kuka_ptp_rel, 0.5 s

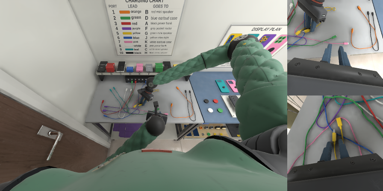R joints 85 39 -124 111 99 -39 -62, 566 -75 817, -25 40 -88, 84 54 1, 22. L joints 1 8 -62 136 -21 -95 31, 401 -151 945, 61 -28 -74, -41 -91 1, 21. Torso joints 800. Base. Head -9 54. Camera 132 -16 1549, 57 -9 -82, -16 -99 0

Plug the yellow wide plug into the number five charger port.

R: PTP_REL {A1 0.01, A2 0.01, A3 -0.03, A4 0.06, A5 -0.22, A6 0.15, A7 0.19}
R: GRIP(0.0)
